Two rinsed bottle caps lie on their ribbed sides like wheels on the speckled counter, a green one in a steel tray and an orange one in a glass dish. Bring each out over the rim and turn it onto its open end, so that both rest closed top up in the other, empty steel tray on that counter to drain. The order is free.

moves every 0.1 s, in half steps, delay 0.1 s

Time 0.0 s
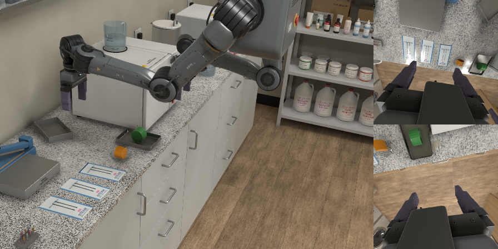C527 R515720751500600500536500593094e599683725 L418703677500600500536500593094e499665647

hold
B500500502
B500499506
B501498512
B502497519
B502496525
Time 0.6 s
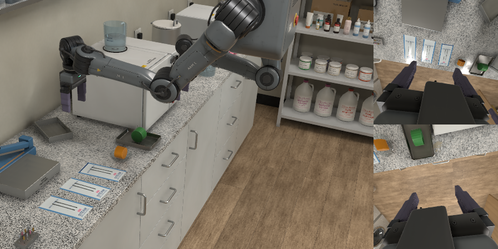C527 R513720750500600500533500594094e598683726 L418703673500600500533500594094e500665646

B503495530
B503494536
B503494542
B504493547
B505492551
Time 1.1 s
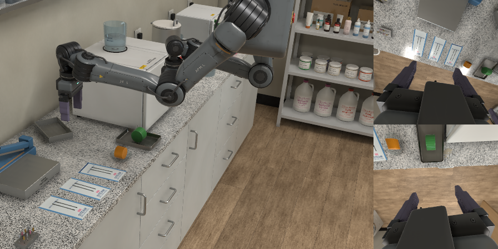C527 R503720744500600500520500598094e591683731 L420703654500600500520500598094e504665640

B505491556
B505491561
B506490565
B506490568
B507489571
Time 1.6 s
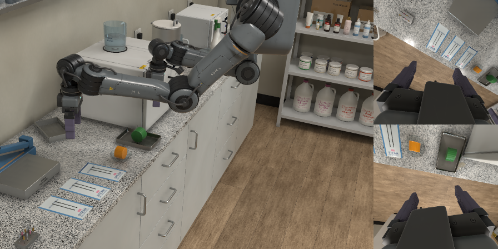C527 R487720729500600500494500600094e573683739 L429702621500600500494500600094e515665627

B507489575
B507488577
B507488579
B507488580
B507488582
